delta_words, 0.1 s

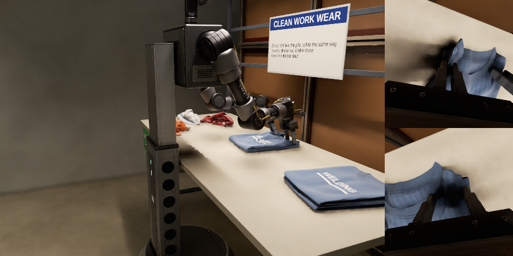R 533 481 1618, 24 97 8, 27 1 -96, 56. L 489 488 1785, 34 89 -30, 25 -40 -88, 9. Base. Camera 1340, 0 24 97, 100 1 0

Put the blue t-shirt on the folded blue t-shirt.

R right 1 down 10 near 2 tipaway 2 L right 0 tipaway 0 close 4 B500500500
